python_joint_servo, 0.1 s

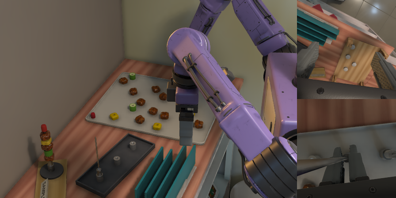R joints 145 31 -26 113 -75 -42 -30, 354 -582 65, -10 -54 -84, -99 17 0, 14. L joints 152 49 70 116 94 124 -159, 342 164 402, 0 0 -100, 0 100 0, 94. Torso joints 819. Base. Camera 313 1070 1089, 11 -82 -56, -99 -11 -3
right.servo_j([2.535, 0.545, -0.445, 1.978, -1.312, -0.736, -0.530])
right.gripper.move(0.014)
left.servo_j([2.649, 0.861, 1.219, 2.026, 1.639, 2.158, -2.782])
left.gripper.move(0.094)
torso.move(0.819)
base.move(0.000, 0.000, 0.000)

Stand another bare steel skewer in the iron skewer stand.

right.servo_j([2.667, 0.474, -0.436, 2.086, -1.302, -0.767, -0.584])
right.gripper.move(0.000)
left.servo_j([2.651, 0.865, 1.218, 2.027, 1.637, 2.159, -2.785])
